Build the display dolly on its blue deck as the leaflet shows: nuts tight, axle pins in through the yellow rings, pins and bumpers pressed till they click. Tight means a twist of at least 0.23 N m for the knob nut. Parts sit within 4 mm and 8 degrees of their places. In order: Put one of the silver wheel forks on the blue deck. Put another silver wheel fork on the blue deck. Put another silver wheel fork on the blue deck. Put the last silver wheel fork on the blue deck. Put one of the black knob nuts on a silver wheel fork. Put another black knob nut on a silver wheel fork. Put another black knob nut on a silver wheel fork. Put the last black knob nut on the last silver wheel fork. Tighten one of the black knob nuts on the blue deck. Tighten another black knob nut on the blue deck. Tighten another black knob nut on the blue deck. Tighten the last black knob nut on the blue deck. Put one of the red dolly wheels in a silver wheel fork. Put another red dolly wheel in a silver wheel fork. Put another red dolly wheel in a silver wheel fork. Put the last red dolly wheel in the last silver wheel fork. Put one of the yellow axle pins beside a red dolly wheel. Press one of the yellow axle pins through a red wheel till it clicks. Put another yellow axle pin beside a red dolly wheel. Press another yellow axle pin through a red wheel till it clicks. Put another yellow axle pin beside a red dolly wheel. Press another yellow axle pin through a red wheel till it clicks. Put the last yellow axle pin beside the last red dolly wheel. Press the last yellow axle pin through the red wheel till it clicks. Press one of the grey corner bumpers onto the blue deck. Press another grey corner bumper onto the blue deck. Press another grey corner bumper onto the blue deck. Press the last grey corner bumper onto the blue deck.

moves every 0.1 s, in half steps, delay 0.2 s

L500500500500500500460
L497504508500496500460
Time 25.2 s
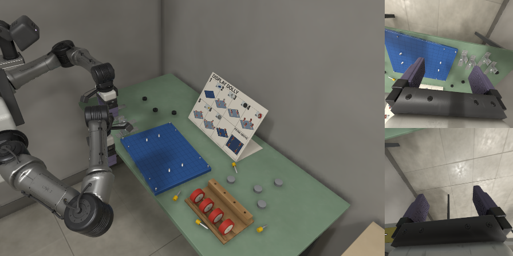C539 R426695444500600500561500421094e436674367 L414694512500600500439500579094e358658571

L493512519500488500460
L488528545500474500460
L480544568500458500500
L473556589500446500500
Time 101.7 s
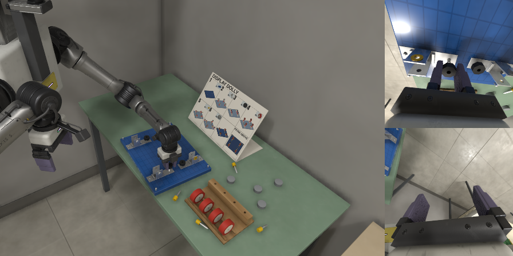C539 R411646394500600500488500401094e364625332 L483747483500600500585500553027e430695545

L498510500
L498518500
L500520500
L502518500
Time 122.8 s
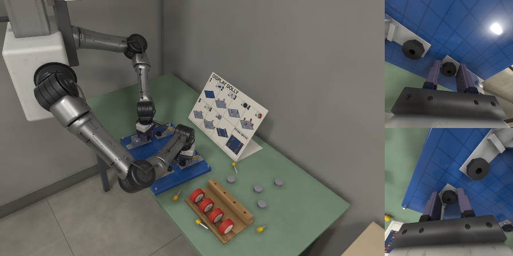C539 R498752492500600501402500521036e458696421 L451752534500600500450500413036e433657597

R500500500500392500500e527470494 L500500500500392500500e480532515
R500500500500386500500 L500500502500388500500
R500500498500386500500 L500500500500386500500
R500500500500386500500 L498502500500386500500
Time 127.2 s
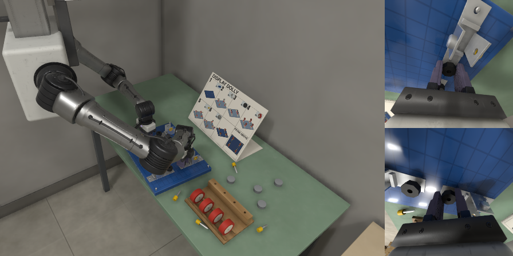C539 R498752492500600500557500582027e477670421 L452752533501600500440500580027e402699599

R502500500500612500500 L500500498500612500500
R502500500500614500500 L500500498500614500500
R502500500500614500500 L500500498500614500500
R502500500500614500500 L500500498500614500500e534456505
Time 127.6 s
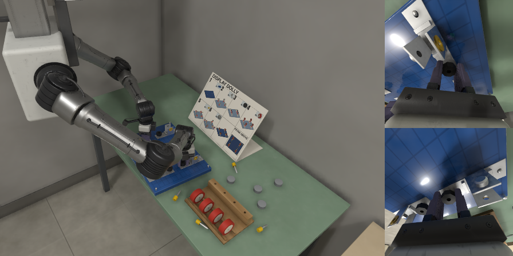C539 R498752492500600500599500512027e474674420 L452752533500600500519500598027e410691602

R502500500500614500500 L500500498500614500500
R502500500500614500500e488518498 L500502498500614500500
R502500500500614500500 L500502498500614500500
R502500500500614500500 L500502498500612500500
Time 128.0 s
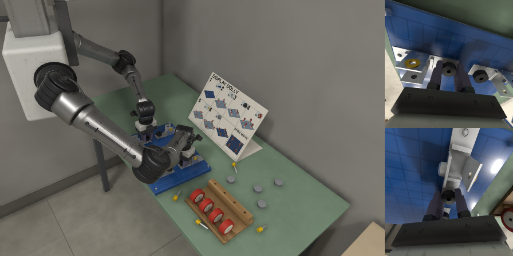C539 R498752492500600500575500433027e471679420 L452752533500600500586500550027e417682603

R502500500500614500500 L500502498500612500500e529460494
R502500500500612500500 L500500498500614500500
R502500500500614500500e486522502 L500500498500614500500
R502500500500614500500 L500500498500614500500
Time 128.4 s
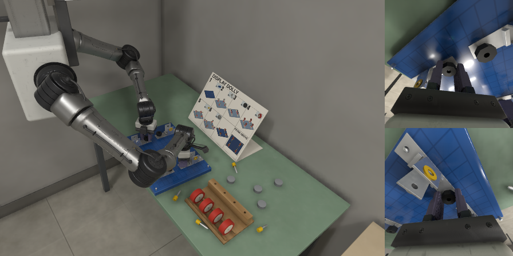C539 R498752492500600500499500400027e468684419 L452752533500600500595500469027e423674603

R502500500500614500500 L500500498500614500500
R502500500500614500500 L500502500500614500500e527460484
R502500500500614500500 L500502500500614500500
R502500500500612500500e481524507 L500502500500612500500
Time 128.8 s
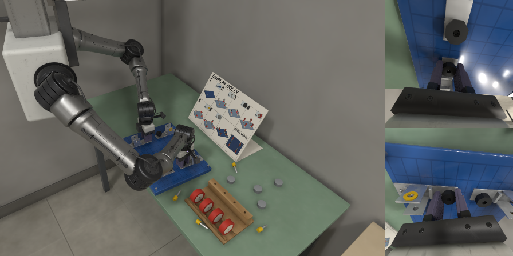C539 R498752492500600500425500434027e464689419 L452752533500600500540500408027e428666600

R502500500500606500500 L500502500500604500500
R502500500500566500500 L500500500500566500500
R502500500500524500500 L500500500500524500500
hold
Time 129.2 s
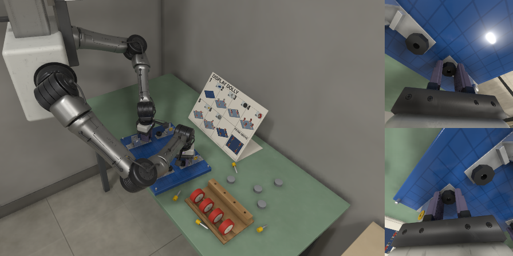C539 R498752492500600500401500511027e459695421 L452752533500600500459500409027e433658597

hold
R502500500500500500510 L500500500500500500510
R502500500500500500509 L500500500500500500509
R502500500500498500500
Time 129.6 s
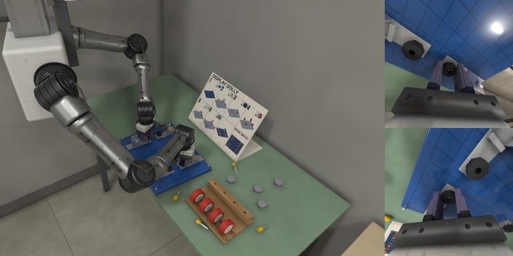C539 R498752492500600500402500522027e458696421 L452752533500600500450500414027e434657596

L500500500
R500500500
hold
R498502500500492500500 L500500500500492500500
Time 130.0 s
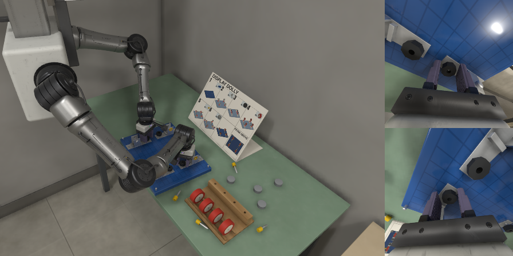C539 R499752492500600500402500522036e459696421 L451752533500600500449500414036e434657596

R500500500500454500500 L500500500500452500500
R500500500500410500500 L500500500500410500500
R500500498500390500500e527468492 L500502500500390500500
R500500500500388500500 L500502500500388500500
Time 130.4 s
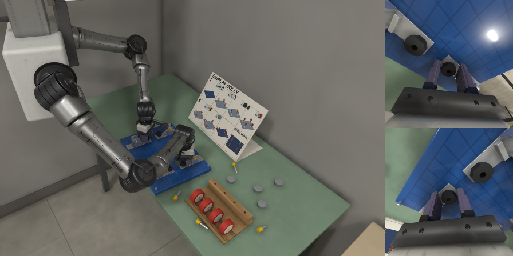C539 R498752492500600500400500498036e459695421 L451752533500600500472500404036e433658597

R502498498500388500500 L500500500500388500500e478534513
R500500500500386502500 L500500500500388500500
R500500500500386502500 L500500500500386500500
R500500500500386500500 L500500500500386500500
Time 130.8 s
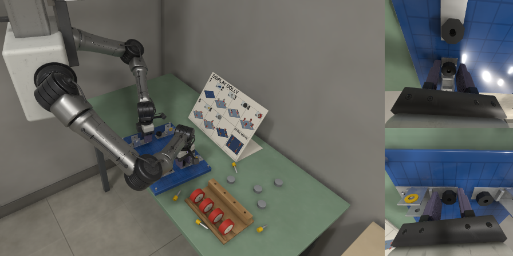C539 R498752492500600500434500424036e464689419 L451752533499600500552500414036e428666601

R500500500500386500500e520472499 L500500500500386500500e477534507
R498500500500386500500 L500502500500386500500
R500500500500388500500 L500500500502388500500
R500500500500386500500 L498500500502386500500
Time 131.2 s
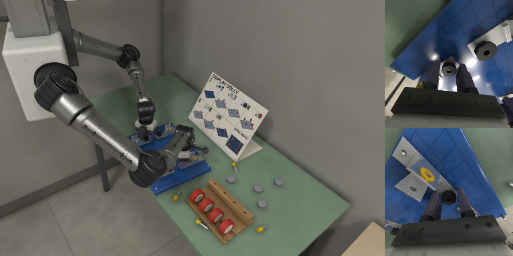C539 R498752492500600500514500401036e468683419 L451752533500600500598500483036e422674603

R500500500500386500500 L500500500500386500500
R500500500500388500500e518474504 L500502500500388500500e472536498
R500500500500388500500 L500502500500388500500
R502498500500388500500 L500500498500388498500
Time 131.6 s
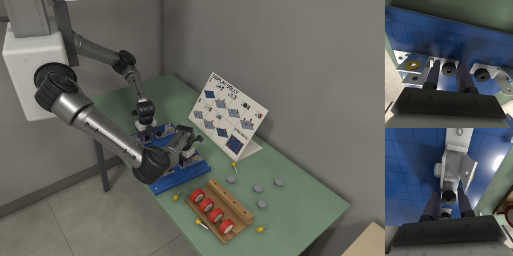C539 R498752492500600500583500445036e471679420 L451752533499600500578501562036e416683603

R500500500500386500500 L500500500500386500500
R500500500500386500500 L500500500500386500500e469538488
R500500500500386500500 L500500500500386500500
R500500500500386500500 L500500498500388500500
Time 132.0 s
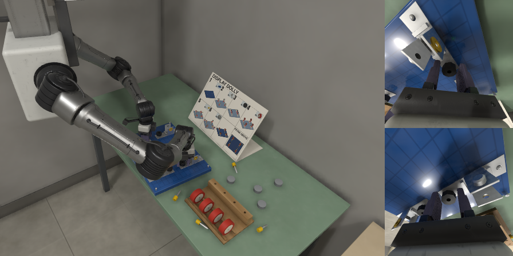C539 R498752492500600500597500525036e475674420 L451752533500600499505501600036e409691602

R498500500500386500500e513476506 L500502500500388500500
R500500500500386500500 L500502500500386500500
R502500500500388500500 L500500500500386500500e467536475
R500500500500388500500 L500500500502388500500
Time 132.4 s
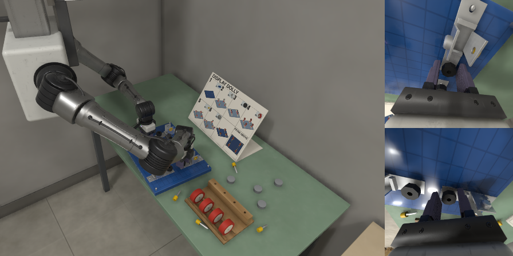C539 R498752492500600500545500589036e477670421 L451752533500600500429500570036e402700598

R500500500500386500500 L500500500502388500500
R500500500500394500500 L498500500500394500500e465534465
R500500500500434500500 L498500500500434498500
R500500500500476500500 L502500500500476498500
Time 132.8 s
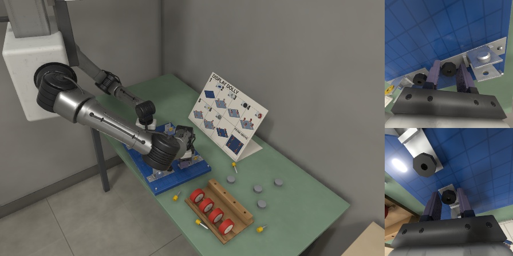C539 R498752492500600500455500589036e480665423 L451752533500600500401500485036e392710590

hold
hold
R500500500500500500464 L498500500500502500464
hold
hold
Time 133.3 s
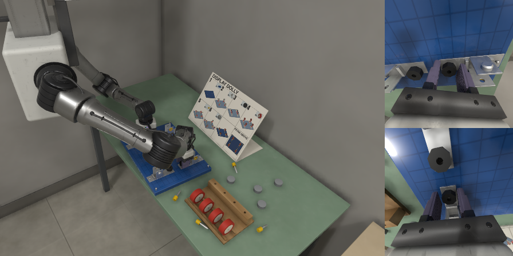C539 R499752492500600500446500584036e480665424 L452752533500600500403500474036e391711589

hold
hold
hold
R500500500500508500500 L500500500500508500500
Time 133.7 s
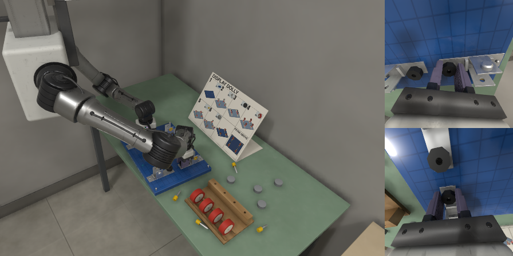C539 R498752492500600500446500584027e480665424 L451752533501600500403500475027e391711589

R500500500500548500500 L500500500500546500500
R500500500500590500500e495510495 L500500500500588500500
R500500500500610500500 L500500498500610500500
R500500500500614500500 L500500498500614500500e542458534
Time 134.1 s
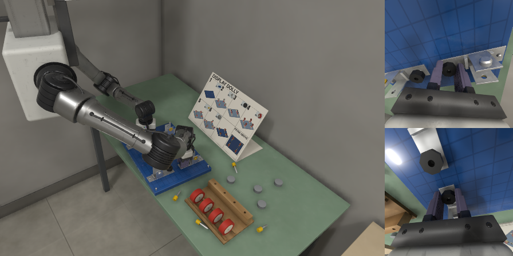C539 R498752492500600500467500595027e479666423 L451752533500600500400500498027e392710590

R500500500500614500500 L500500498500614500500
R500500500500612500500 L500500498500612500500
R500500500500612500500 L500500498500612500500e537460521
R500500500500614500500e492516497 L500500498500614500500
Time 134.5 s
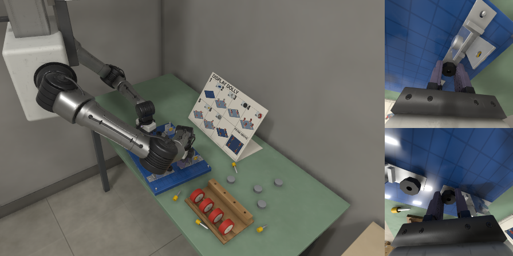C539 R498752492500600500549500587027e477669422 L451752533500600500432500573027e401701597

R500500500500614500500 L500500500500614500500
R500500502500612500500 L500500500500612500500
R500500502500614500500 L500500500500614500500e533458509
R502500502500614500500 L500500500500614500500
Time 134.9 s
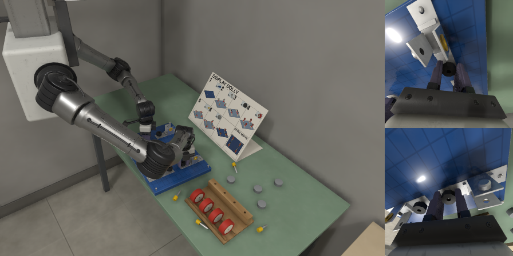C539 R498752492500600500598500522027e475673420 L452752533500600500509500600027e408693602

R502500502500614500500 L500500500500614500500
R502500500500614500500e488518498 L500500500500614500500e532460502
R502500500500614500500 L500502500500614500500
R502500500500614500500 L500502500500612500500
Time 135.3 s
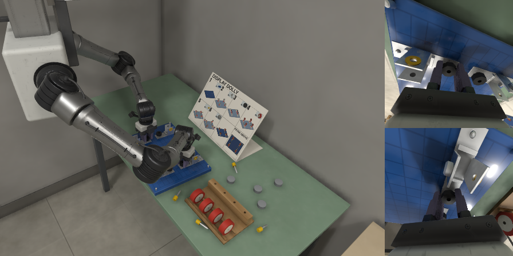C539 R498752492500600500581499441027e472678420 L451752533500600500581500559027e415684603

R502500500500614500500 L500502500500612500500e529460498
R502500500500614500500 L500502500500614500500
R502500500500614500500e486520500 L500502500500614500500
R502500500500614500500 L500500500500614500500
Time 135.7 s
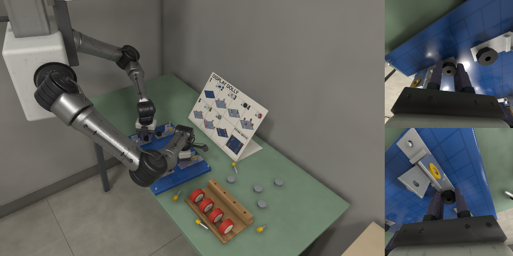C539 R498752492500600499509499400027e469683419 L451752533500600500598500479027e422675603

R502500500500612500500 L500500500500614500500
R502500500500614500500 L500500500500614500500e526460487
R502500500500614500500 L500500500500614500500
R502500498500614500500e481524503 L500502500500612500500
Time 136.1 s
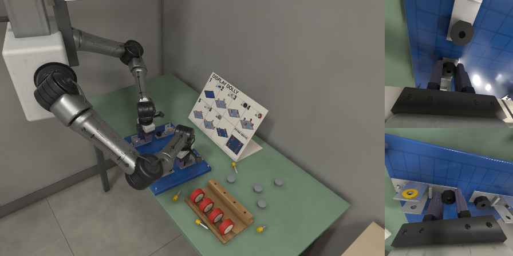C539 R498752492499600500432499427027e465688420 L451752533500600500548500412027e427667601

R502500498500614498500 L500502500500612500500
R502500498500606500500 L500502500500606500500
R502500498500566500500 L500500500500566500500
L500500500500524500500
